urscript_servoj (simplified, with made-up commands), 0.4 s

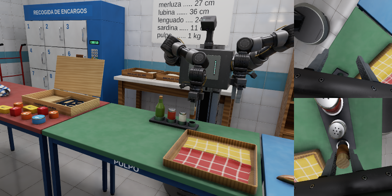R joints 108 -13 -116 72 -67 26 86, 539 52 102, 0 0 -100, -100 0 0, 31. L joints 127 37 -117 128 -69 20 110, 426 250 182, 0 0 -100, 93 36 0, 72. Torso joints 662. Base. Camera 1626 301 466, -86 -43 -26, -45 89 4
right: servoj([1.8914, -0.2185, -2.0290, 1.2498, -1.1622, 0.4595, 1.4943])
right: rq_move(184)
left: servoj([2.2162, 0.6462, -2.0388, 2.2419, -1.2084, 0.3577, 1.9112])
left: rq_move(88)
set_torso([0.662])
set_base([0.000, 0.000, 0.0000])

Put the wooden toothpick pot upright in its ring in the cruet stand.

right: servoj([1.8623, -0.2182, -2.0378, 1.2488, -1.1496, 0.4321, 1.4961])
right: rq_move(212)
set_base([0.000, 0.000, 0.0003])
